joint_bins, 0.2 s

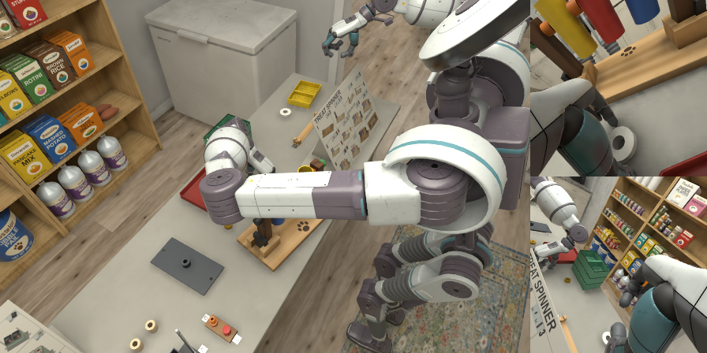R joints 147 99 -120 124 -78 52 165, 537 -411 1155, 15 14 -98, 77 61 20, 15, tips 24 33 133, 26 83 135, 9 54 93. L joints 94 24 -102 80 112 -89 -123, 605 48 822, 0 0 -100, 100 6 0, 47, tips 22 -12 153, 21 -104 155, 9 -55 93. Torso joints 508. Base. Camera 73 762 1907, 38 -53 -76, -85 -53 -6

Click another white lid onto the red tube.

128 128 128 128 128 128 128 32 128 128 128 128 128 128 128 128 128 128 128 128 128 128 128 128 87 128 126 128 128 131 128 128 128 128 128 128 128 128
